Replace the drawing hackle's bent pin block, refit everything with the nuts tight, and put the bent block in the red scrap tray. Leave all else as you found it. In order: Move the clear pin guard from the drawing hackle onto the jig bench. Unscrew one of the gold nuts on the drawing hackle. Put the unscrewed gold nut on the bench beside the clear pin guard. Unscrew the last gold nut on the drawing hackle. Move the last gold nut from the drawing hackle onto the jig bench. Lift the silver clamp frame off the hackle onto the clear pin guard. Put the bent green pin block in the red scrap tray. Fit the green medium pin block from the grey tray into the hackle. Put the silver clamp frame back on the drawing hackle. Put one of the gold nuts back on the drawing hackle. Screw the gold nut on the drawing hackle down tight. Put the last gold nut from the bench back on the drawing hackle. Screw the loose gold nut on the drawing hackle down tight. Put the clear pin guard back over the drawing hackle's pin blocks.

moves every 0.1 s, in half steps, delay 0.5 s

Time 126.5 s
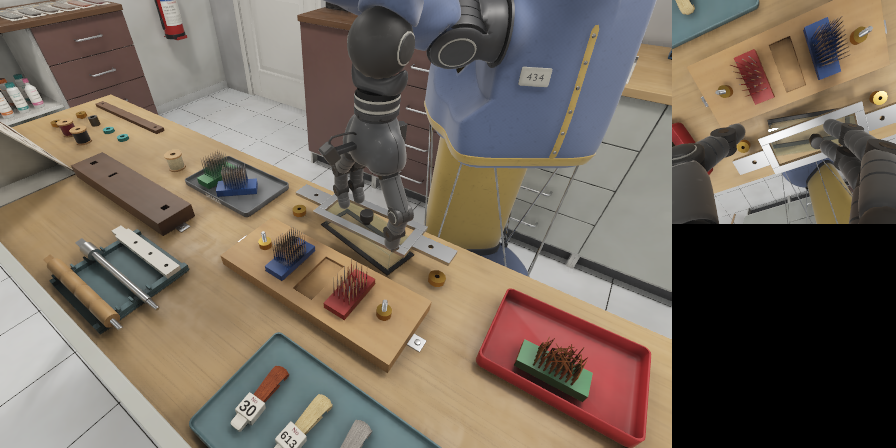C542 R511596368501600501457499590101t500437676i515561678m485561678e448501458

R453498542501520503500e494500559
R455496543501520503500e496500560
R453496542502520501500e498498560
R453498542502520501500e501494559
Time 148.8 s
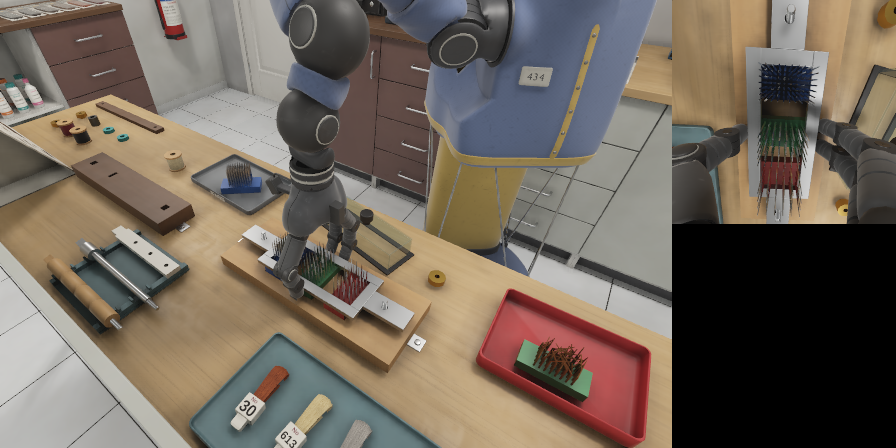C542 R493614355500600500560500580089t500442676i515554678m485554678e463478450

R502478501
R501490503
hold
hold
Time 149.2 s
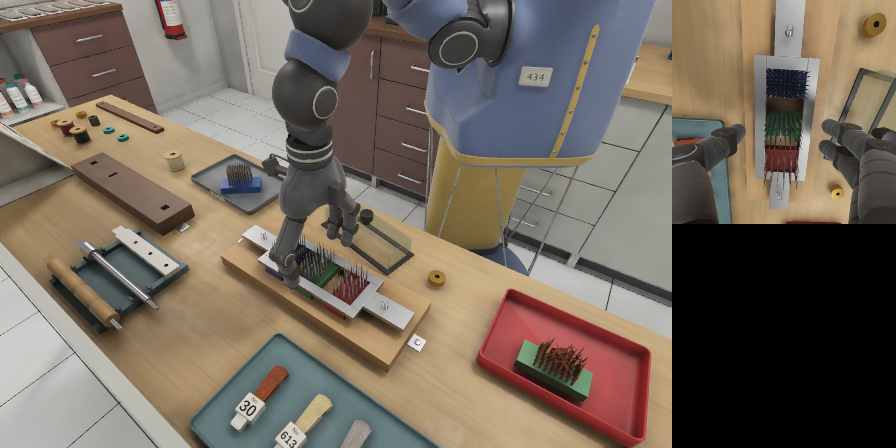C542 R492603355500600500560500580099t500438676i515559678m485559678e466473454

R518494501t500504500i500496500m500496500
R537490501t500512500i500488500m500488500
R562484502i500488500m500488500
R583482503t500509500i500488500m500488500
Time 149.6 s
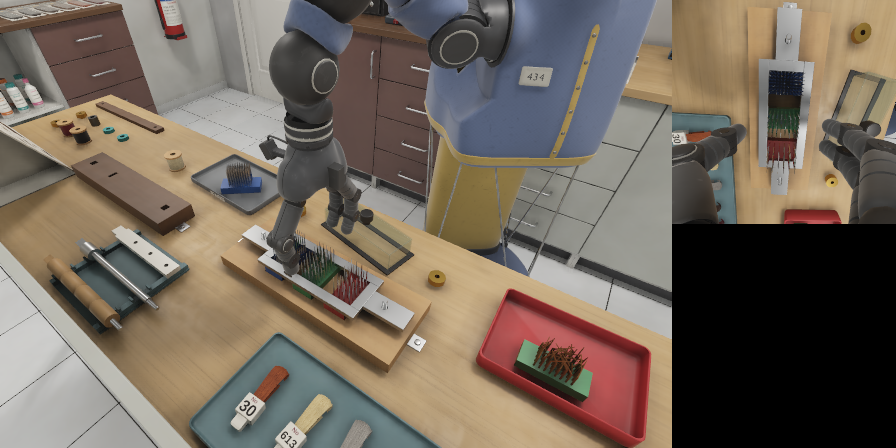C542 R492599355500600500560500580098t500439676i515559678m485559678e467472455

R594486502t500511500i500488500m500488500
R598494501t500511500i500488500m500488500
R600504502t500511500i500488500m500488500e509510459
R598514501t500511500i500490500m500490500e496530451
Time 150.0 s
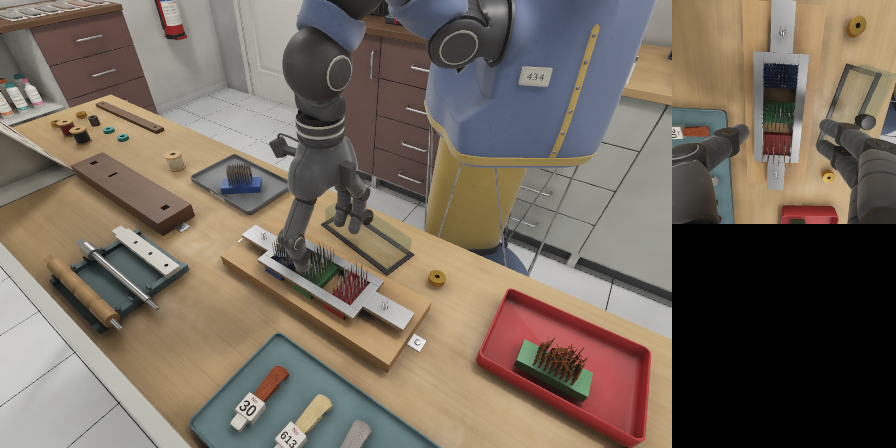C542 R500598355500600500560500580080t500448676i515551678m485551678e469470453

R594528502t500507499i500494499m500494499e504524445
R589540502t500502500i500497500m500497500e502532438
R577552503t500505499i500496499m500496499e491550434
R557562505t500515496i500488497m500488497e493546441
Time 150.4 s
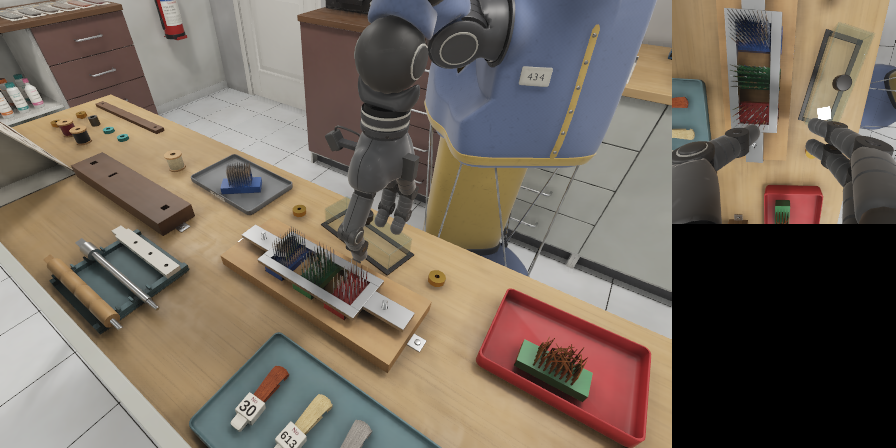C542 R521597355499600500560501580055t500460676i515537678m485537678e474467445

R532554504t500503500i500498500m500498500e498532460
R514538502t500509498i500492499m500492499e495524475
R503518503t500493503i500506502m500506502e490518491
R501504503t500494502e492512498
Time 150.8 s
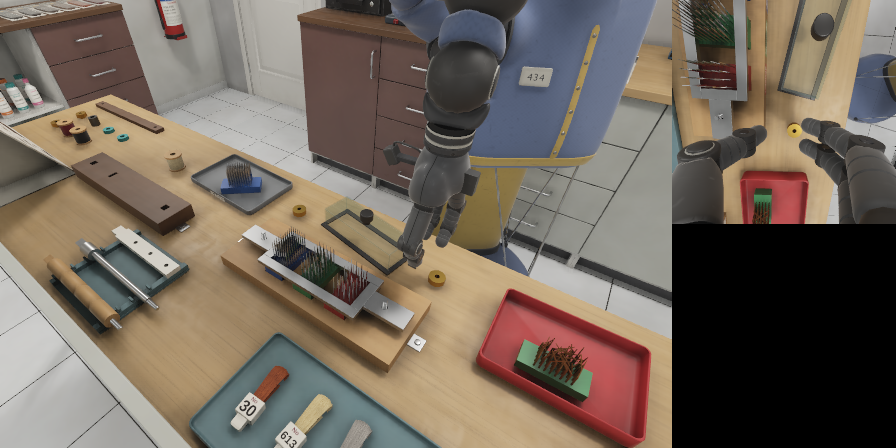C542 R541608355499600500560500580040t500468676i515530677m485530677e476473431

hold
hold
R502510501
R500522500
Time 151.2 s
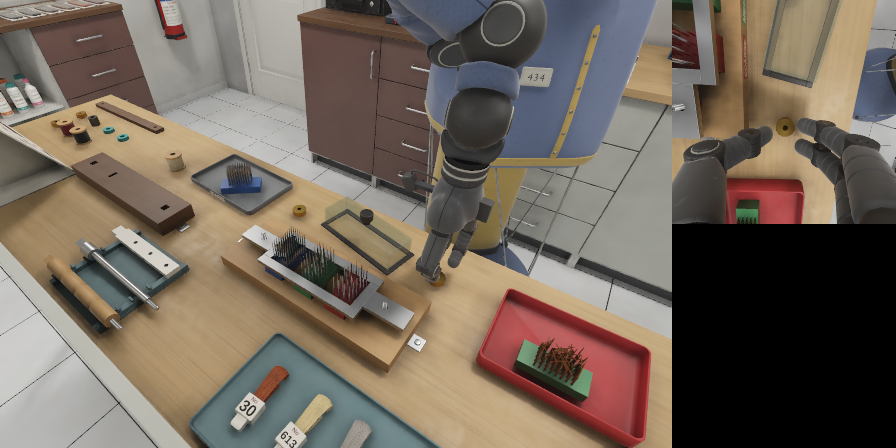C542 R544616355500600500560500580026t500475675i515524677m485524677e476477425

R500524500
R499516502
R501506504
hold
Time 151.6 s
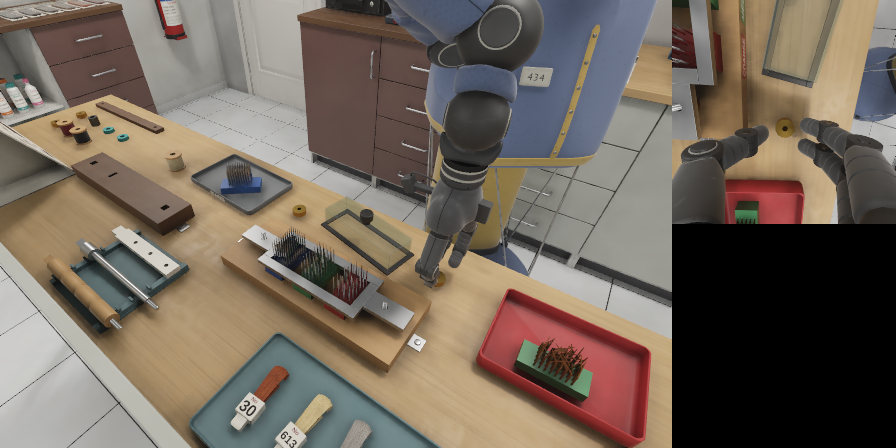C542 R544618355500600500560500580039t500468677i515530678m485530678e476478424

hold
R502498501
hold
hold
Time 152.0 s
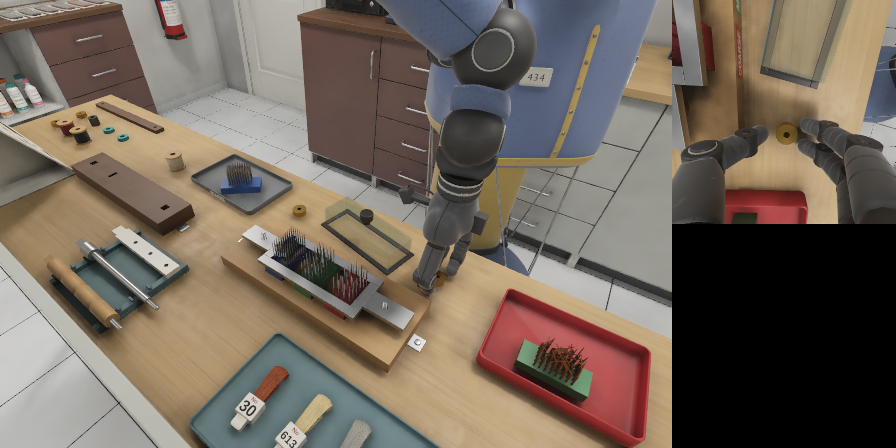C542 R543621355500600500560500580039t500468677i515530678m485530678e476480423

Rt500508500i500492500m500492500
R502500501t500502500i500498500m500499500
Rt500509497i500493498m500493498
Rt500505500i500495500m500495500
R503496503t500504500i500496500m500496500
Ri500497501m500497501
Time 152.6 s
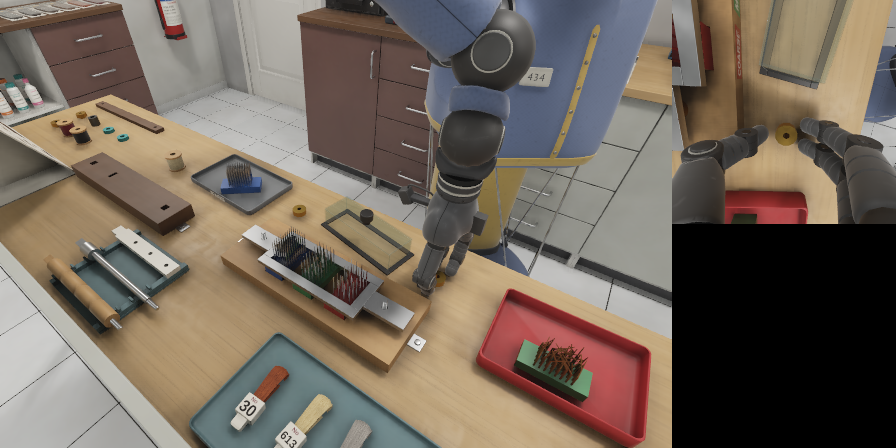C542 R543621355500600500560500580039t500468677i515530678m485530678e476480422

Rt500499500i500496500m500496500
R502494501t500505499i500496499m500496499
R502480501499498502500t500513496i500491497m500491497
R502462501499496502500t500515494i500491496m500491496
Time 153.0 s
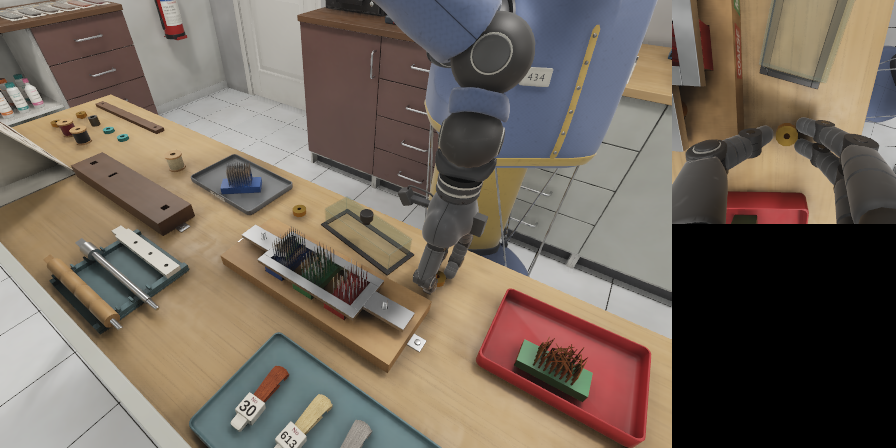C542 R543622355500600500560500580023t500477676i515523678m485523678e476480422

R500436500500490500500t500515494i500489496m500489496
R493418496500482500500t500515494i500488496m500488496
R471422478500476500500t500517494i500487495m500486495e495480536
R448438457500470500500t500519493i500485495m500484495
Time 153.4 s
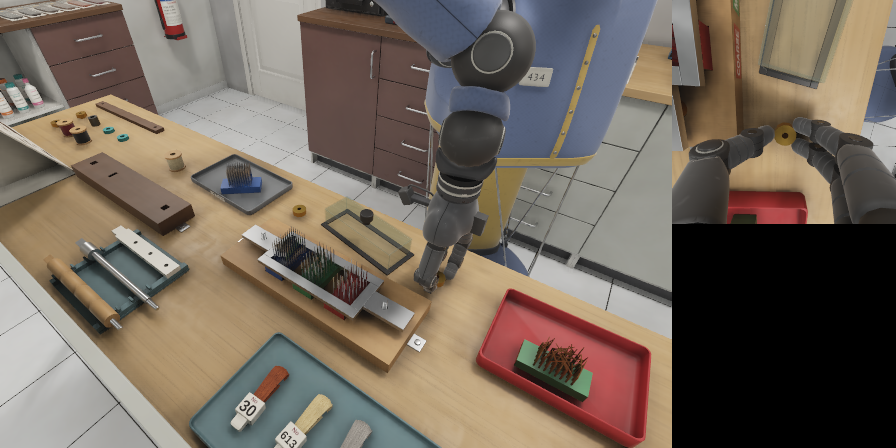C542 R543621355500600500560500580021t500477676i515520678m485521678e476479423

R430466443500468500500
R423486437499468502500m500484494
R425498439499472502500t500518492
R431504445499478502500
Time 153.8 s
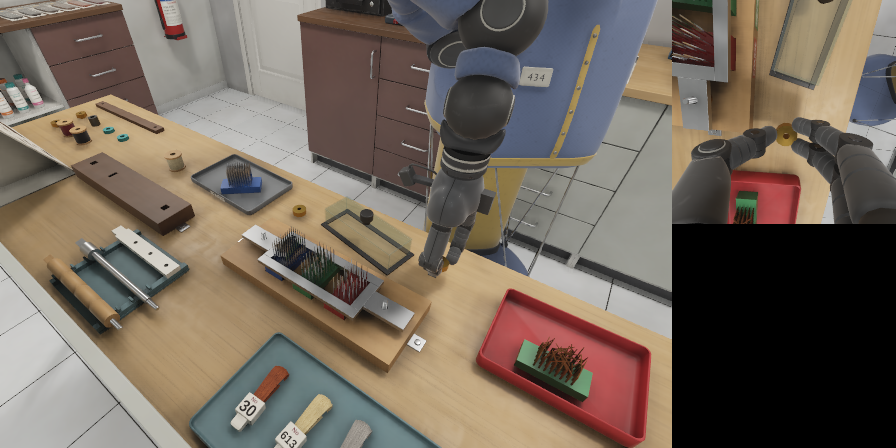C542 R540605353500600499549501587018t500480675i515519677m485521677e476473431

R454518465497488501500
R481528486
R496520499
Rt500515494i500488496m500486495
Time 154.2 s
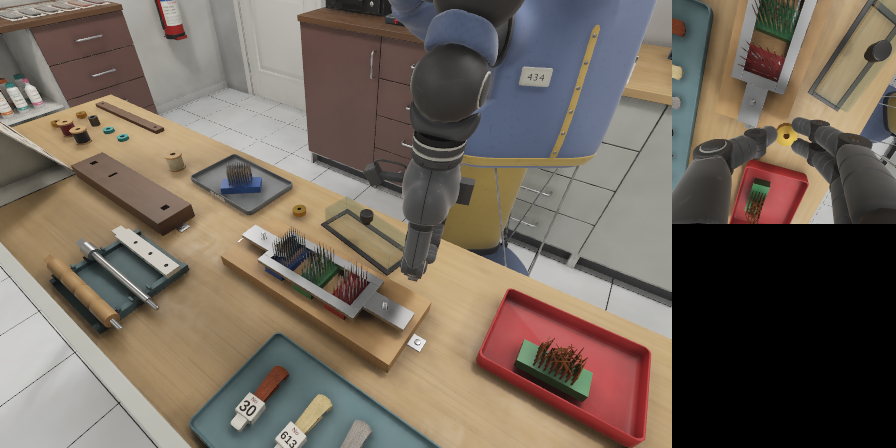C542 R526601341500600500530500595017t500480676i515519677m485521678e477473431

R503496503499500502500t500513495i500490497m500488496
Rt500512496i500491497m500489496
R502498501
R502500501t500512496
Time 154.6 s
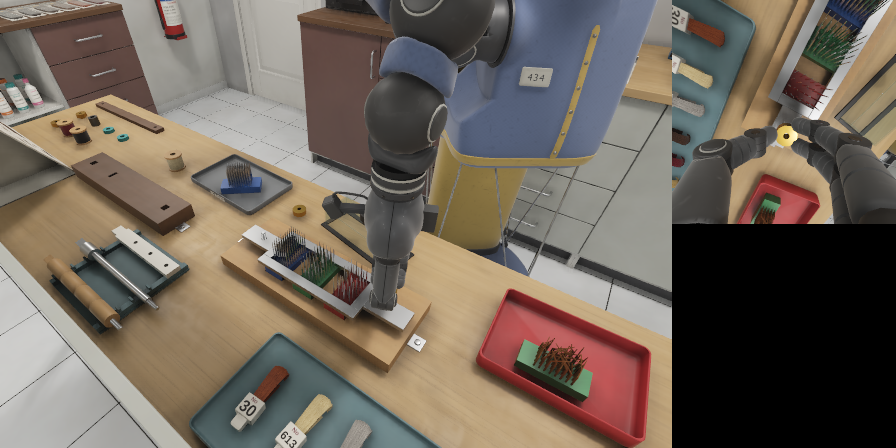C542 R518606334500600500522500597017t500480676i515519677m485521678e477475428

R502500501
R503502503t500511496i500491497m500490497
R503502503i500492497
R501504503
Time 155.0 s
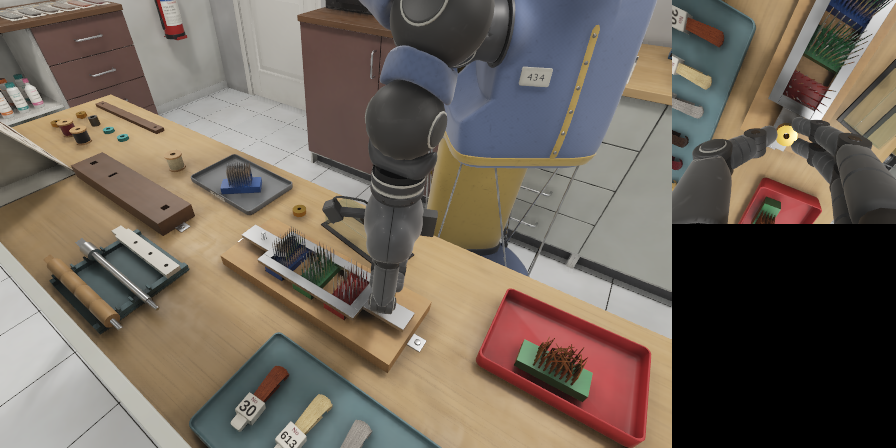C542 R518606334500600500522500598018t500480676i515519678m485521678e477475428

R501506503
R502510501
R502510501
R502506501
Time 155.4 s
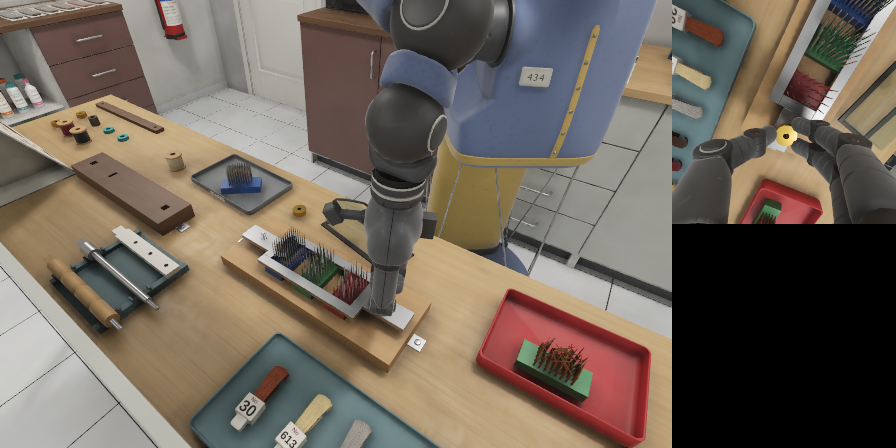C542 R518607334500600500522500597018t500479676i515519678m485521678e477475427

R501496503t500512495i500491497m500489496
R502496501t500513495i500490497m500488496
hold
hold
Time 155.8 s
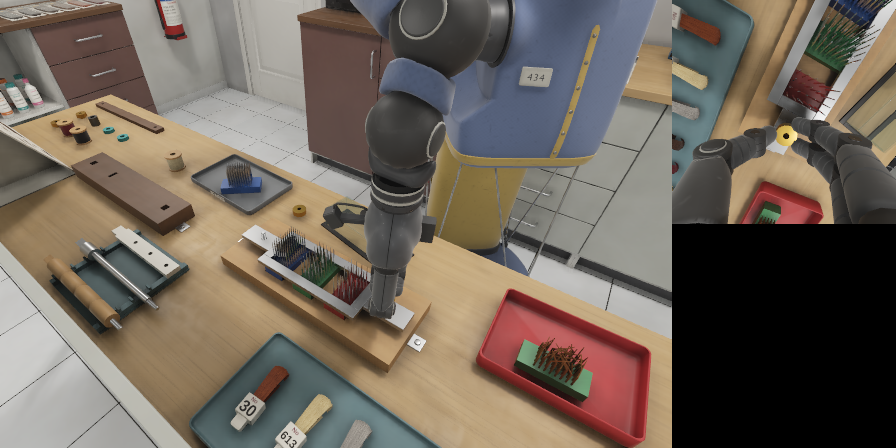C542 R518609334500600500522500597018t500480676i515519677m485521678e477476426

hold
hold
R499498502500540500500t500515494i500489496m500486495
R497498503500582500500t500516493i500488496
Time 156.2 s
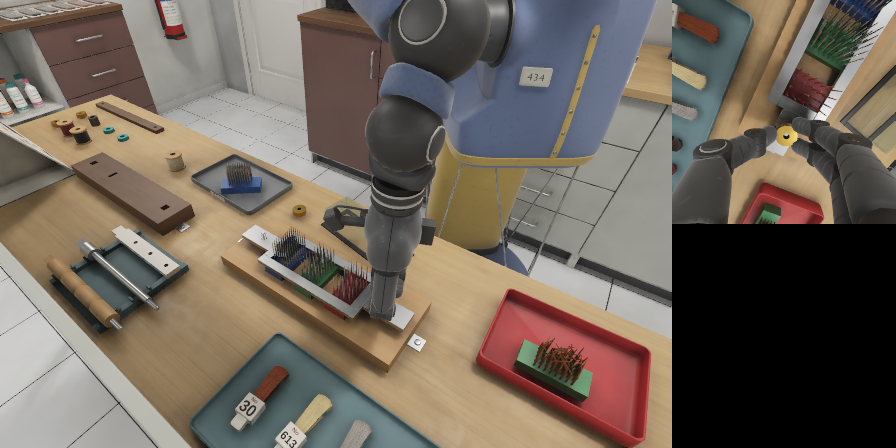C542 R518609334500600500522500597018t500480676i515519677m485521678e477476426

R496500505500596500500
R498500506500598500500m500485495
R498498506500598500500t500516493m500484494e470544497
R498498506502598501500t500517493i500487496
R499498504502590501500e478534495
R501498504499554502500i500487495m500483494
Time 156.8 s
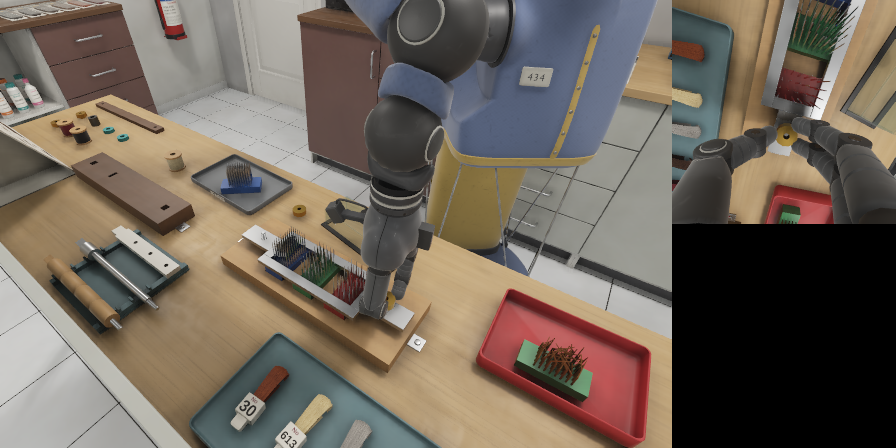C542 R518609334500600500557500582017t500480676i515519677m485521678e474479427

R499498502499518502500
R499498502
hold
Rt500512496i500490497m500488496
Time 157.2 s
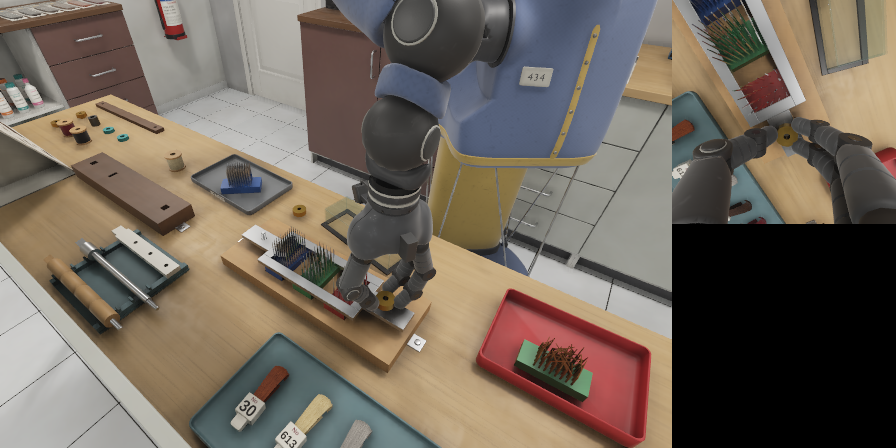C542 R517609335501600500597499523017t500481675i515519678m485522678e468486427

Rt500503499i500497499m500496499
R500494500t500499500i500501500m500501500
R500486500t500498500i500502500m500502500
R502480501t500497500i500503500m500503500
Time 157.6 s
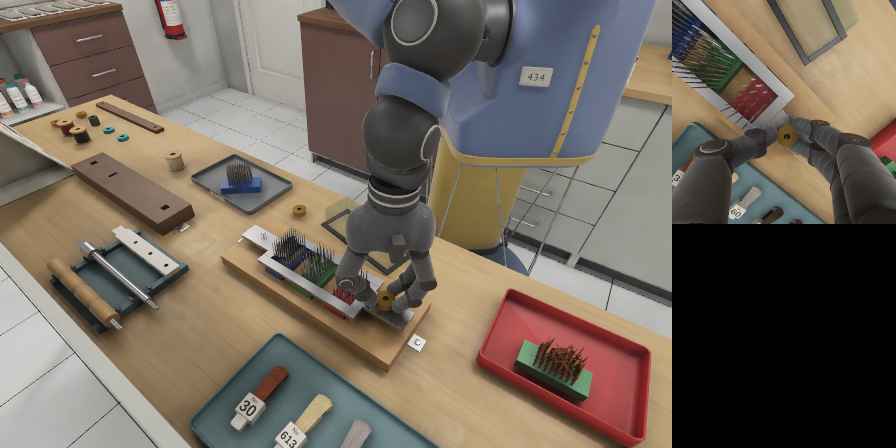C542 R517609335500600500600500507017t500481676i515519677m485522678e468487427

R502474501t500497500
R502474501
Rt500497500i500502500
Rt500497501
R501496503t500497501
Ri500501500
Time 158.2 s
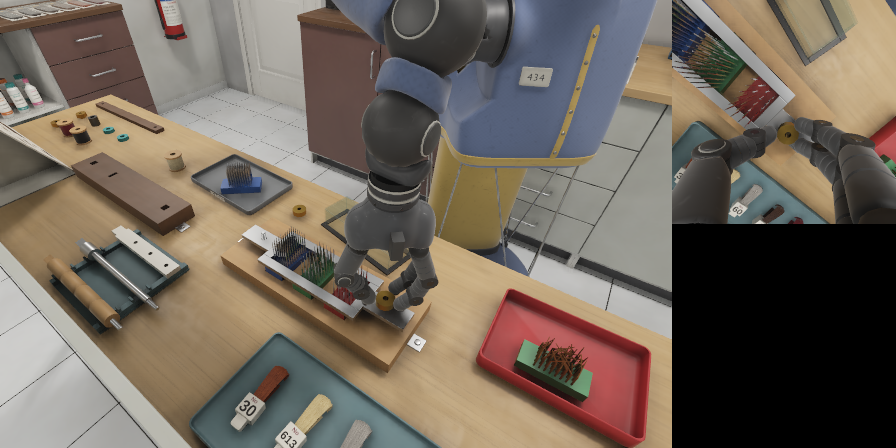C542 R517606335500600500600500507024t500478676i515523678m485525678e469485428

hold
Rt500501500i500499500m500499500
R502498501500474500500t500505500i500491500m500490500e511488497
R501498498500434500500i500490500m500489500
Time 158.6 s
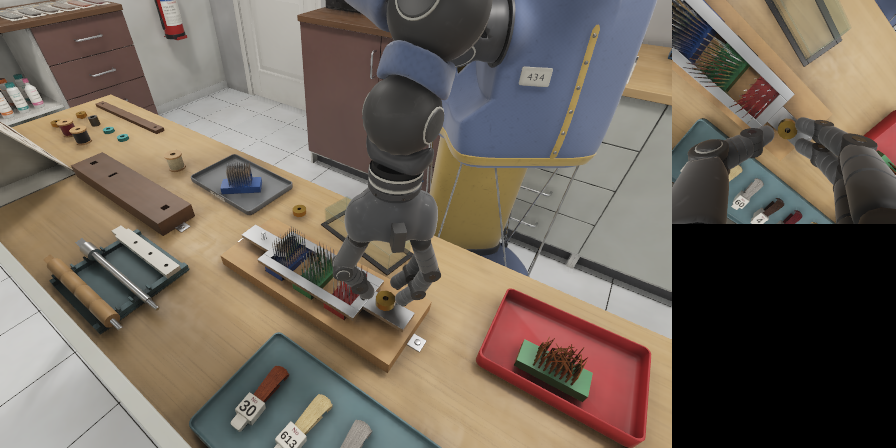C542 R517604335500600500600500507029t500474677i515525678m485526678e469485428

R501494496500410500500t500505500i500495500m500494500
R503496497498404499500t500505500i500496500m500496500
R503498497498404499500t500503500i500499500m500499500
R504498499500404500500t500508497i500493498m500492498
R506496500500404500500t500501500i500499500m500499500e517484493
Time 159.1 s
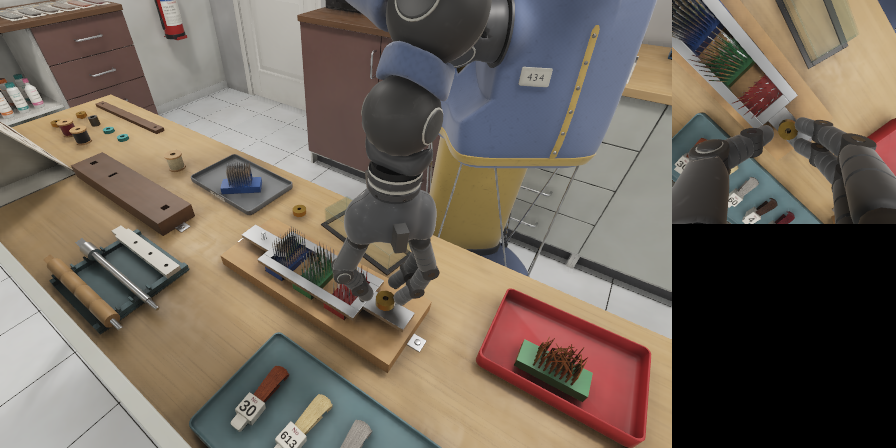C542 R517605335500600500595500531020t500477677i515519678m485519678e471481428

R508496500498404499500t500508497i500494498m500493498
R508496500498404499500t500499502i500501501m500502501
R508496502497402501500t500499501
R508496502498402499500
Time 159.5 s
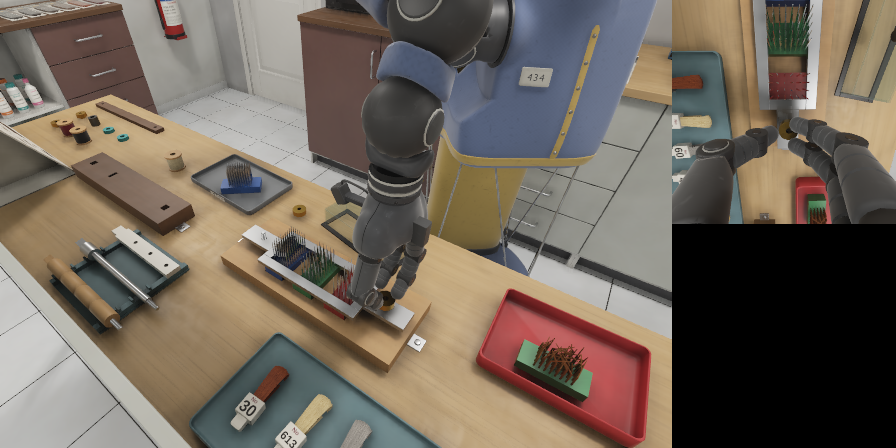C542 R517605334500600500551500586010t500482676i515516678m485515678e476476428

R507496504500402500500m500502500e518484495
R505496506500402500500i500501500
R505498506498402499500
R506498506498402499500
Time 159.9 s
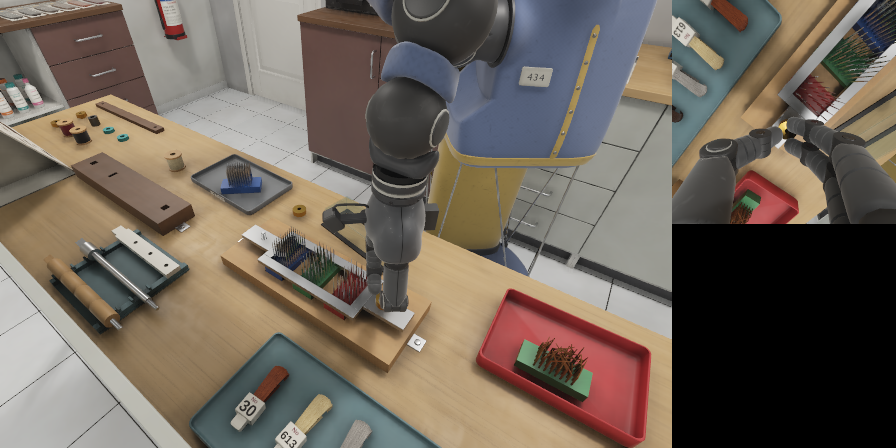C542 R519604333500600500479500598006t500485676i515513678m485513678e481470428

R506496508500402500500
R504496508500402500500
R502496507498404499500
R500496506498406499500e517488499
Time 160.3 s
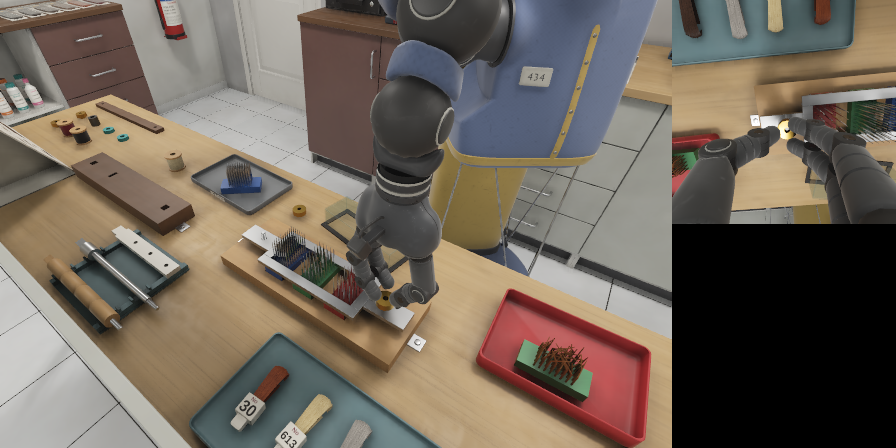C542 R519605334500600500418500558008t500484677i515515678m485515678e486465428

R500498506500410500500e505498497
R501508504500440500500e483520493
R501520503e460542488
R502520501500524500500e445554489
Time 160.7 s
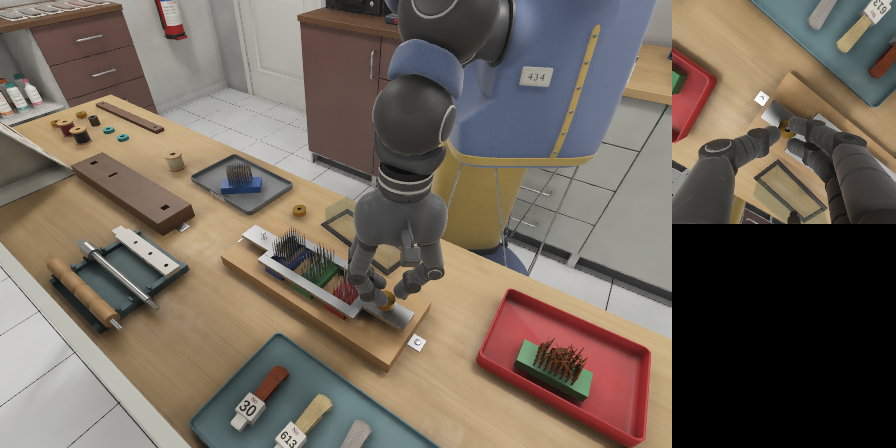C542 R520605335500600500401500487009t500484677i515515678m485515678e493459428

R504516501500562500500e453550490
R504514499503582499500m500502502e466542489
R504514499503590499500i500503502e470538489
R503514499501596498500i500504503m500502503e470538489
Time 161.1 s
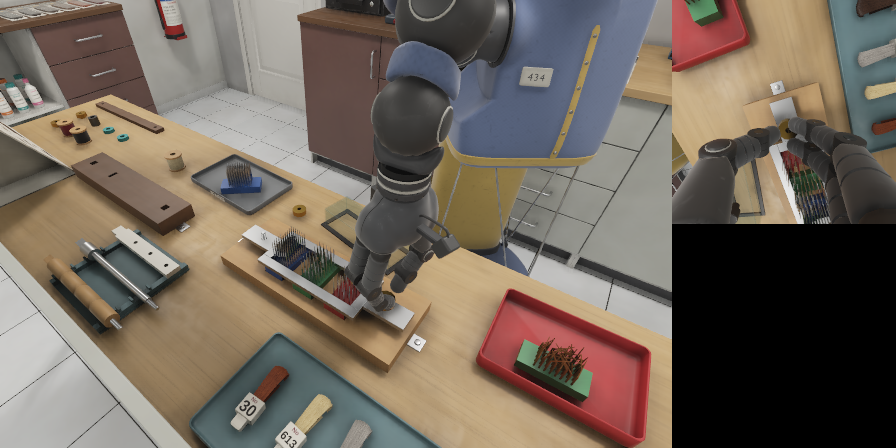C542 R519606336500600500416500445008t500484677i515514677m485514677e490461428

R503514499501598498500m500502503e469538491
R501514498501600498500i500505503m500503503e469540491
R499514497501600498500i500506503m500503503e469540492
R499514497500598500500e468540494
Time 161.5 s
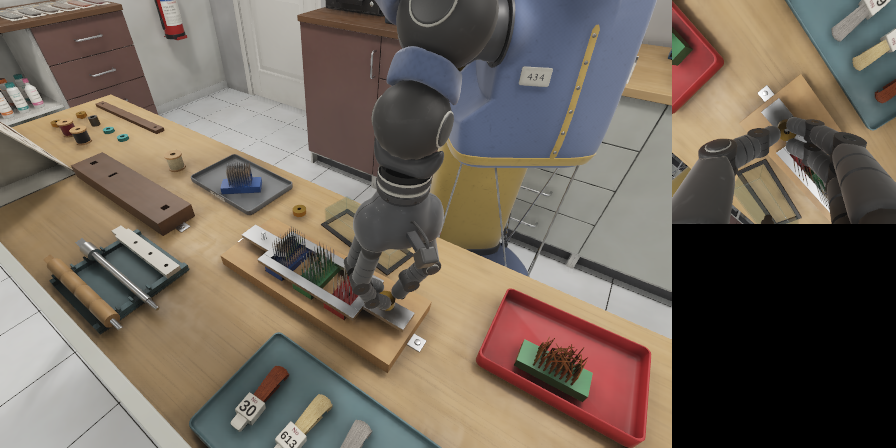C542 R520606335499600500400499497007t500484677i515512676m485514676e484468427

R499516497500598500500i500507503m500504503
R496516499498596499500i500507503m500504503
R496516501498592499500e481522500
R496516501498590499500i500507504e485520500
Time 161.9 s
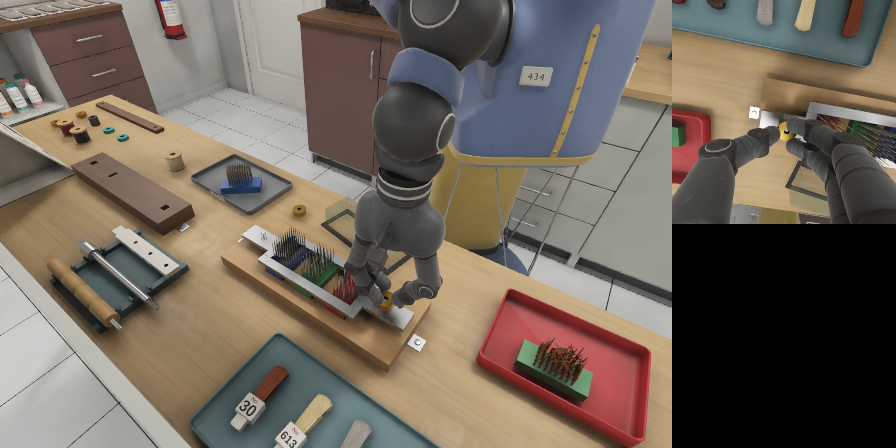C542 R519606334500600500424499565007t500484677i515512677m485514677e479473426

R495516503499594502500i500508504m500504504e480528498
R494516505499598502500
R494518505500598500500
R494518506499598502500i500508503
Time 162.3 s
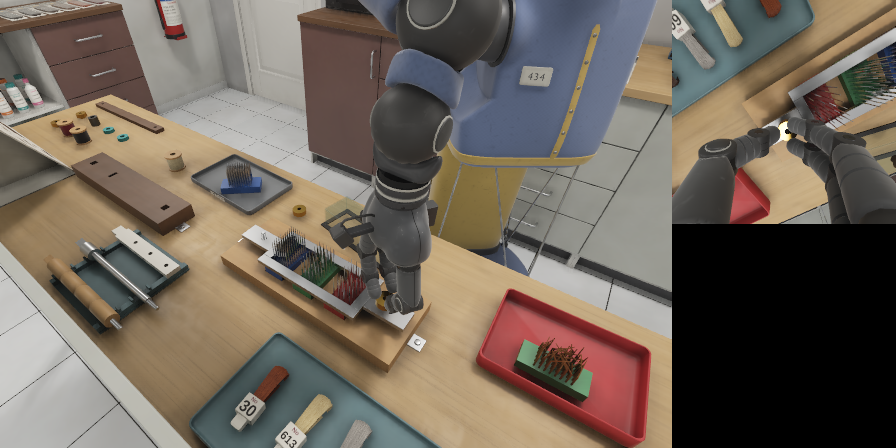C542 R519606334500600501484500599007t500484677i515513677m485514677e476478426

R494518506499600502500
R495518509499600502500i500509503e475536499
R497518510501598503500e478536497
R499518510501598503500m500504502e483532495
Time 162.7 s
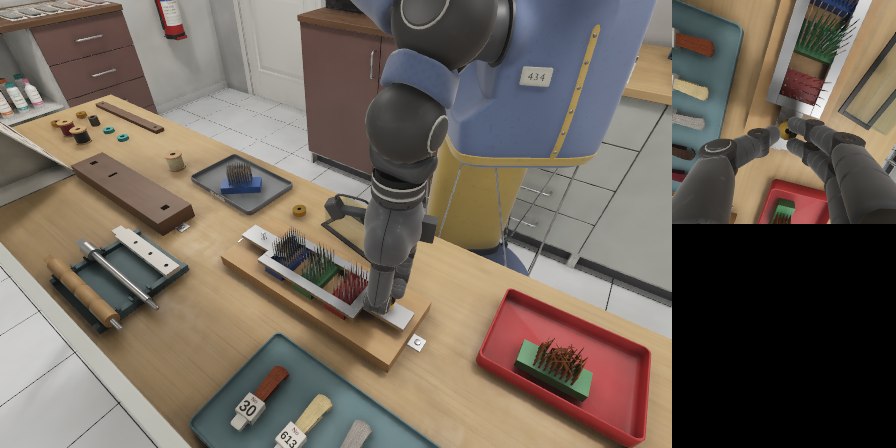C542 R518606334501600501560499580008t500484677i515514678m485514678e472482427

R499518510501600503500e485528495
R501518511501600503500e485528493
R501518509503596503500e488526490
R501518509503596503500e490524491
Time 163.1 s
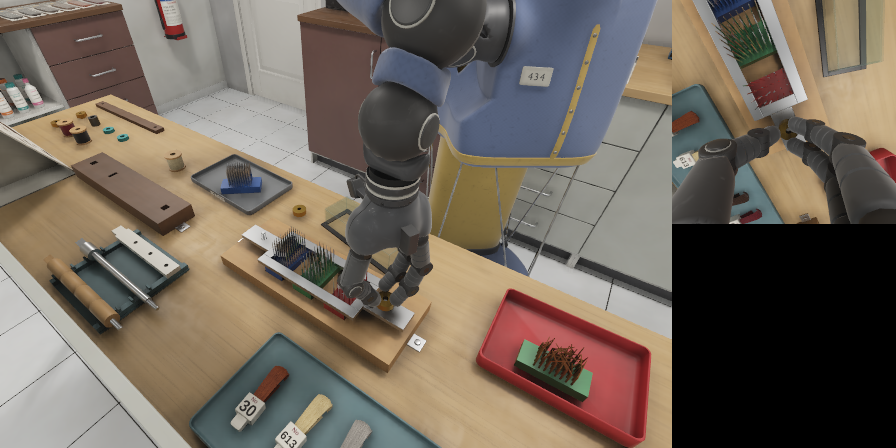C542 R517606334501600500596499528008t500484677i515515678m485514678e468487428

R504518508503596503500e493522489
R504518508503596503500e493524489
R504518508504594501500e493524489
R505518506504594501500m500505503e493522489
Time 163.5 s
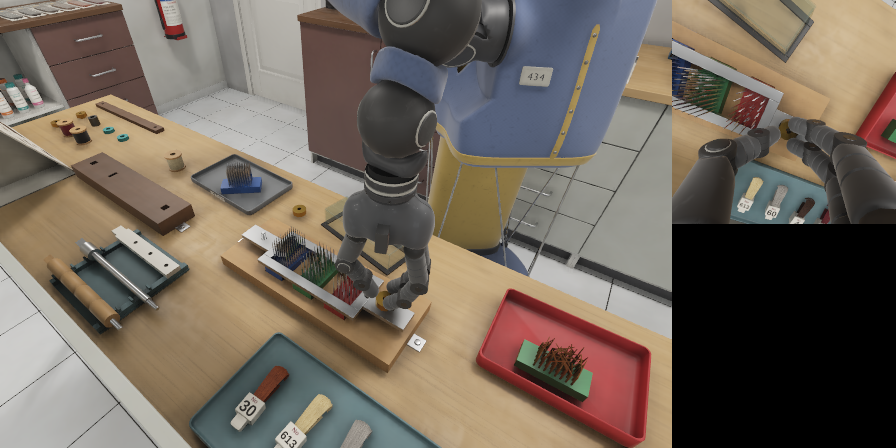C542 R517606335501600499590498457009t500484677i515515678m485515678e464491428

R505518506504596501500e493522487
R505518506504596501500e493522487
R505518504504596501500m500506503e495522488
R503518503504574501500
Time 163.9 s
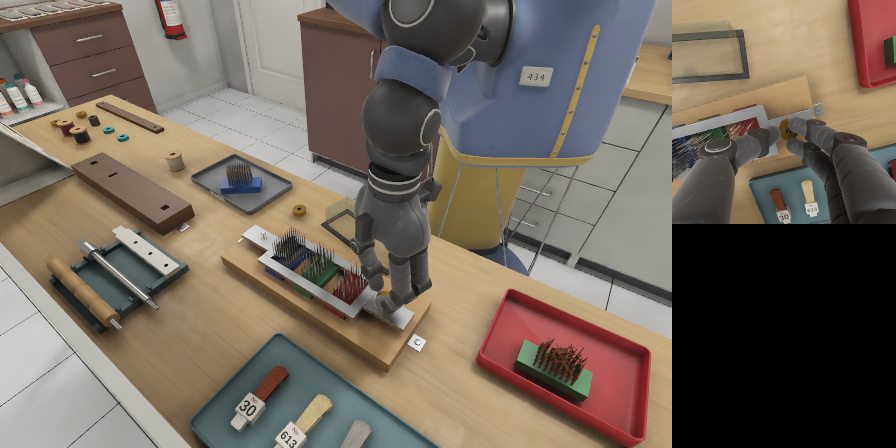C542 R518606336501600499541499409008t500484677i515515678m485514678e463495428

R501518503503536499500
R501518504503512499500
Rm500507503
hold
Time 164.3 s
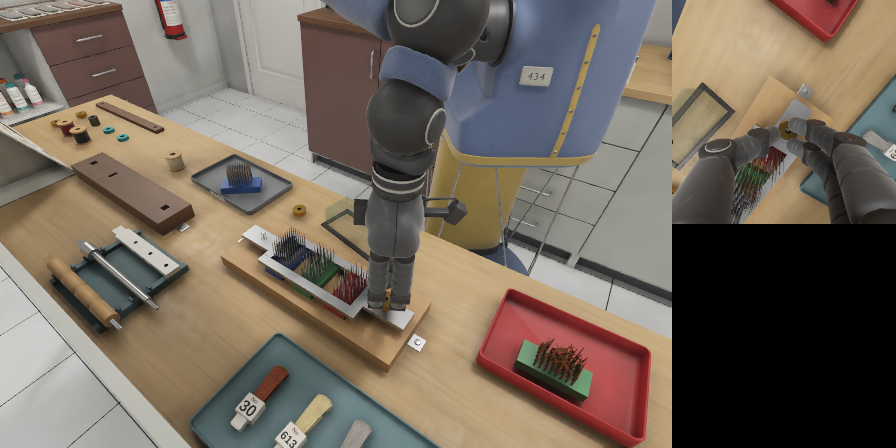C542 R519606336500600499472499404008t500484677i515515678m485514678e462497427

R501510504e501498496
R501498504m500507503e511480499
R499490504502480501500e516470503
R497490503500442500500
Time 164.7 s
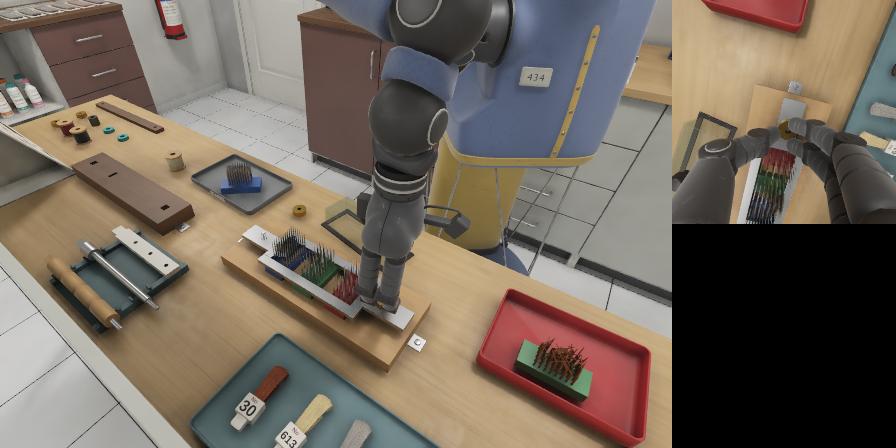C542 R519606336500600499457499410008t500484677i515515678m485514678e462498427

R497492503500418500500i500501500m500500499e503490503
R497494501500412500500i500495498m500496498e498504499
R497496501500412500500i500493497m500495498
R497498501500412500500
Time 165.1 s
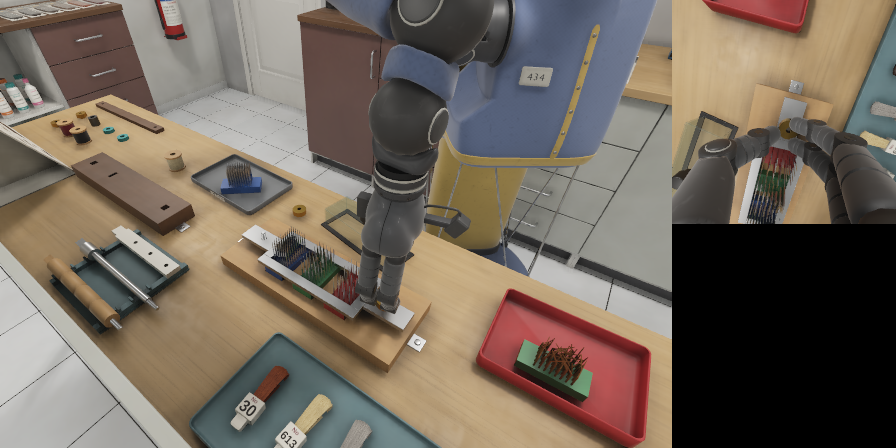C542 R519605336500600500463500407013t500484677i515520680m485519680e464493428

R498496499500412500500e505492497
R498496499500410500500
R498498499498406499500
R499498497497404501500
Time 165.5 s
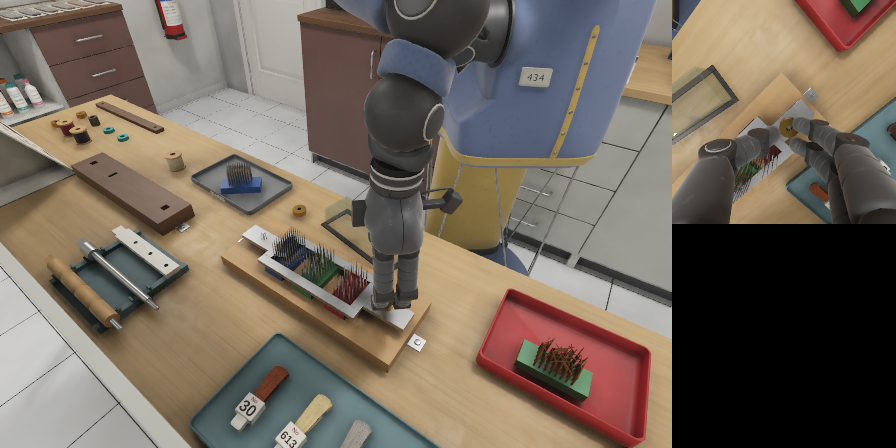C542 R518605337500600500526500403011t500484677i515518679m485517679e464491429

R501498496499404502500e511488493
R504496495500404500500
R501498496500404500500
R501498498498404499500
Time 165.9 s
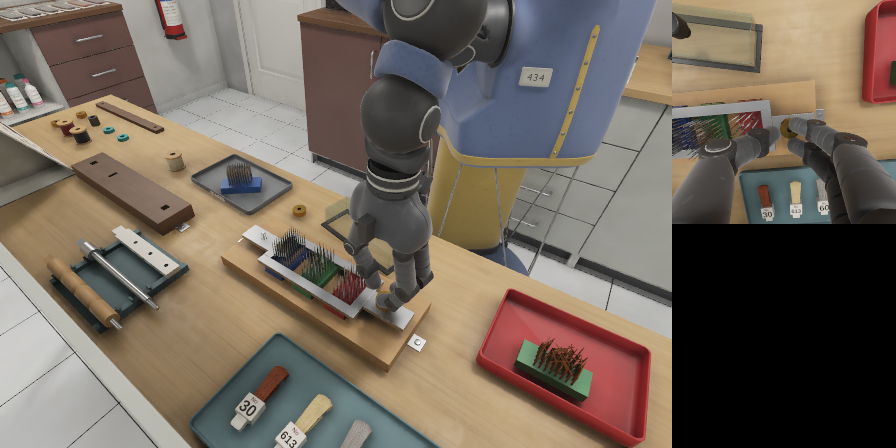C542 R517605336501600500582500442009t500484677i515515678m485516678e466488429

R505496497498404499500e511486497
R505496497500404500500
R505498497500404500500
R507498498498404499500e516486496
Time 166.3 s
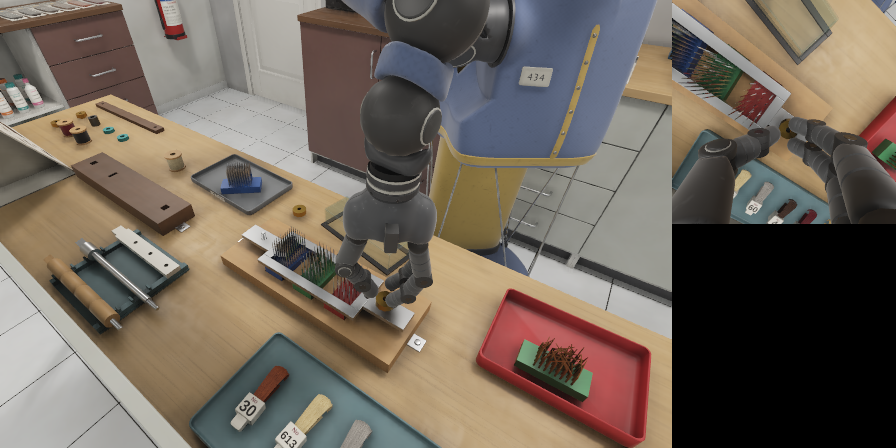C542 R516605335500600500598500521009t500484677i515515678m485516678e470484428

R506496500498404499500
R506496500498404499500
R508496500497402501500e518482495
R508496502497400501500e516484495
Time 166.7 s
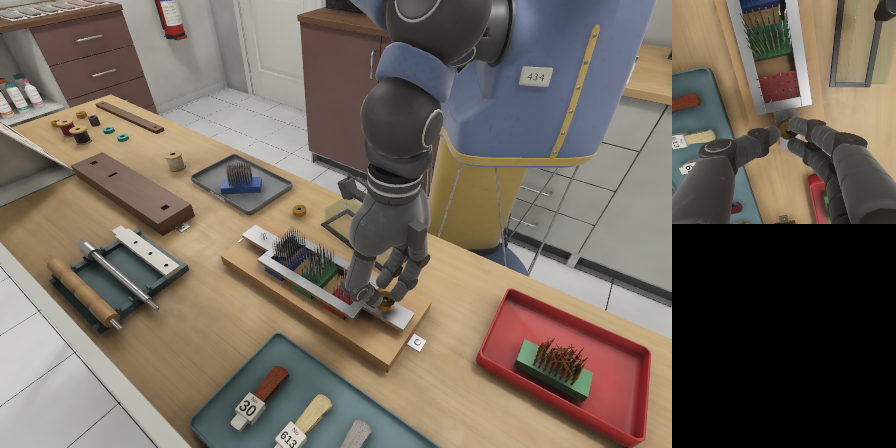C542 R517605334500600501566499575009t500484677i515515678m485516678e474479427

R507496504500400500500
R507496504500400500500
R507498504498400499500
R506498506498400499500
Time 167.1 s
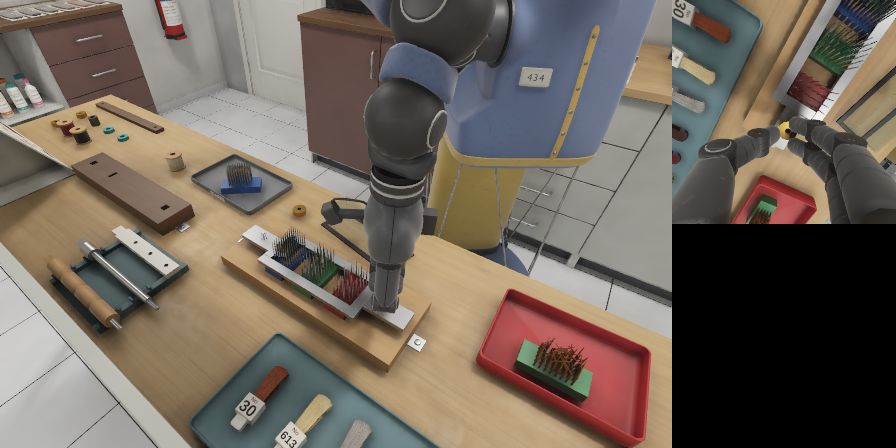C542 R518605333500600500498500600009t500484677i515515678m485516678e478474427

R504496508500400500500e520482498
R504496508500400500500
R505498506500400500500
R502498507498400499500
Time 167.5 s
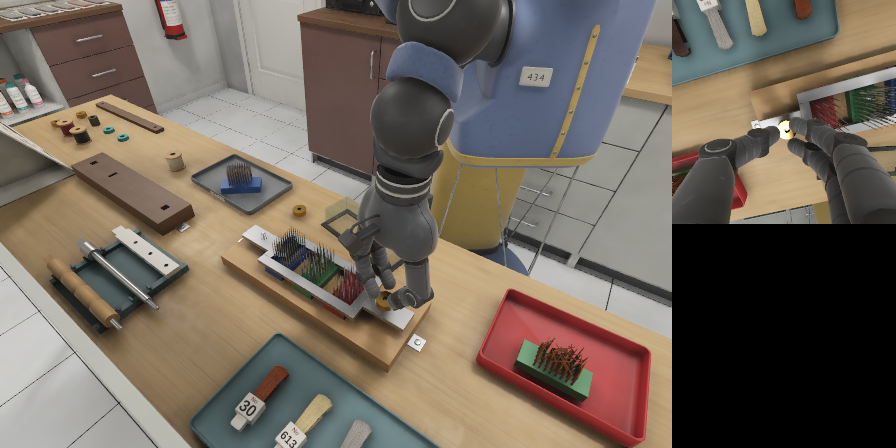C542 R519605334500600500429500571009t500484677i515515678m485516678e484468427

R500496506498402499500
R498500508500416500500e514492496
R501514504500452500500e485520489
R501522503500496500500e454548488
